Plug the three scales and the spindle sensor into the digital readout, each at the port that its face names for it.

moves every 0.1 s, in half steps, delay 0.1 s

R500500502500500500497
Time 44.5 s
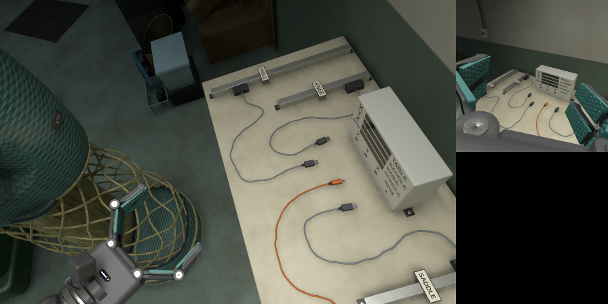C559 R460610283567515573567530432112e329654184

R507506505
R515516508498504500489
R532534516494508501500
R551554526492512503490
R566566530490514503500
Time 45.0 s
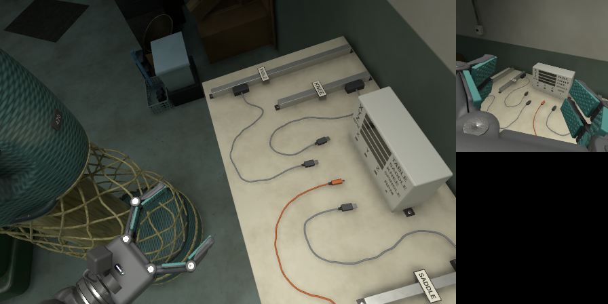C559 R466616285570518569564529429098e331650183

R568570532490514503500
R562564531492514501490
R549552526492512501500
R541544521492510503500
R541542519494510503490
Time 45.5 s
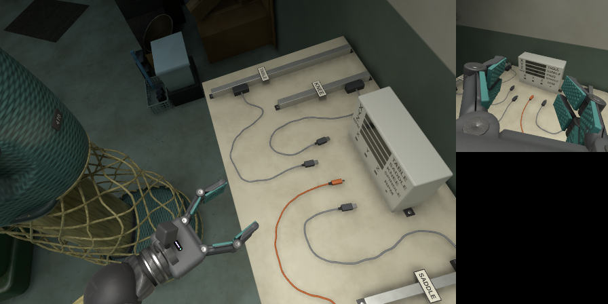C559 R482632292577524559554524420081e345628180

R538542518494510501500
R538540518494508501500
R537540520494508503500
R537540520494508503492
R545550523492510503500e582440532
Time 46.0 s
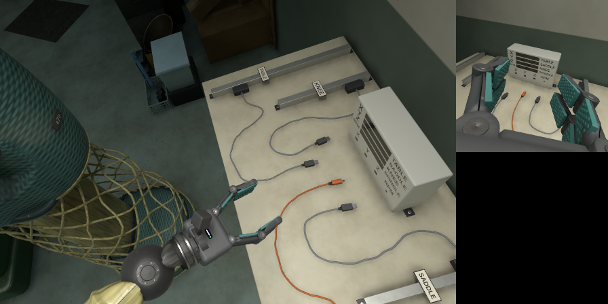C559 R493643296581528552547521414068e361607182

R555560526490514503500e600434542
R562566529490514503493e611436555
R566574532490516503500e616454561
R566578532490516501494e619474568
R566582530490518501500
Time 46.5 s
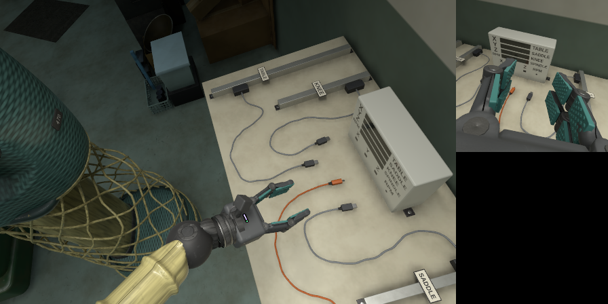C559 R509661303586534539536515408053e388592194

R568584528490518503495
R566584528488518503500
R566584528488518503496
R564586529488516503500
R562584527488516503496
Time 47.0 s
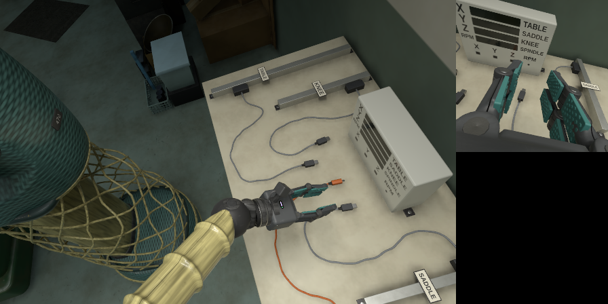C559 R528684311589539523522507403040e418593214

R559580525490516503500
R549566520492514503500e564524577
R534546512492510501500
R519522504494508501500
hold
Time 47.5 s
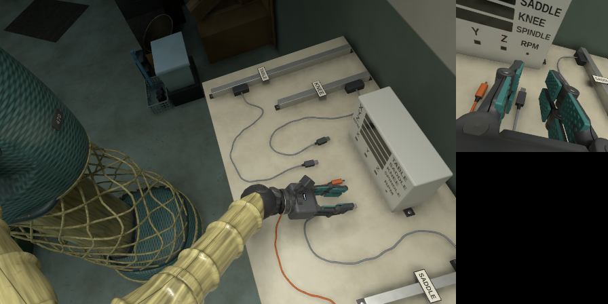C559 R541701317590542510511500401035e436600234

R500500500
hold
hold
R502514502
R504530503
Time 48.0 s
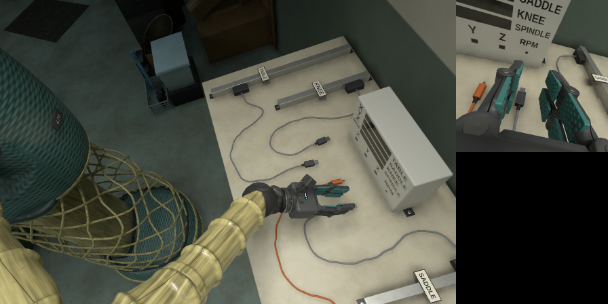C559 R541702317590542508509500400035e438600236

R509554507
R513566509
R511560507
R507540505
R502518502
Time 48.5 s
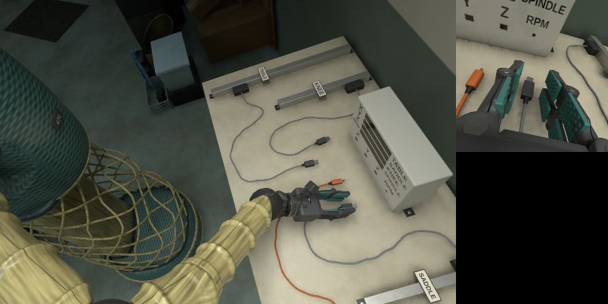C559 R544716318590542508509500400035e442609240

hold
hold
R498500500500500500465
hold
hold
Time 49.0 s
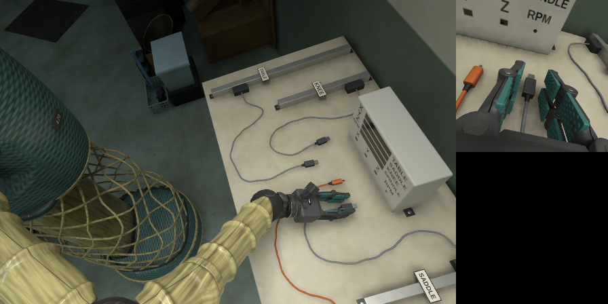C559 R544717318590542508509500400024e442611241

R500500502
hold
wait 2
R500488504500498500500
R501474512500496500500
R504456532500494500500e506464513
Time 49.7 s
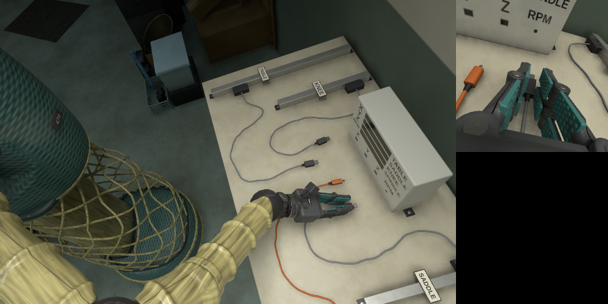C559 R544717318590542509510500400017e442611241

R507448556500492500500e513460529
R512462581500492502500e521476542
R514480597500490500500e529494557
R514494597500490500500e532500567
R512496585500492500500
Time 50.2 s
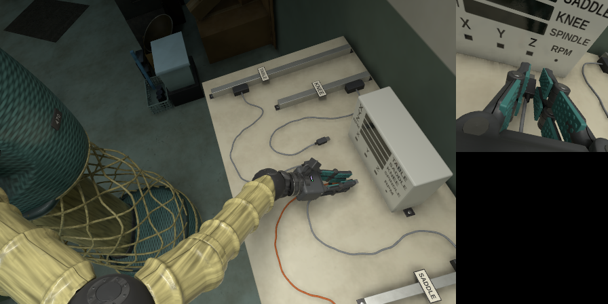C559 R547707335589542515517500401017e446605249

R508496564500494500500
R503496540
R500498520500498500500
hold
hold
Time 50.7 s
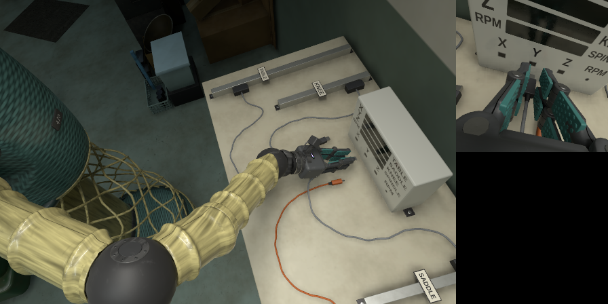C559 R549707350588542519521500402017e451605260

hold
R510498503
R523498507
R531500510
R531500510
